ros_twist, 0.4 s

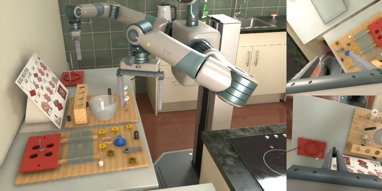R 640 -250 214, -1 1 -100, 0 100 1, 17. L 413 475 263, 0 0 -100, 91 -42 0, 128. Base. Camera 572 1332 743, -17 -87 -46, -98 20 -1

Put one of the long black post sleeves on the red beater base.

right_twist: {linear: {x: 0.142, y: -0.149, z: 0.061}, angular: {x: 0.00, y: 0.00, z: 0.00}}
right_gripper: {position: 0.000}
left_twist: {linear: {x: 0.000, y: 0.000, z: 0.000}, angular: {x: 0.00, y: 0.00, z: 0.00}}
left_gripper: {position: 0.128}
cmd_vel: {linear: {x: 0.000, y: 0.000}, angular: {z: 0.000}}
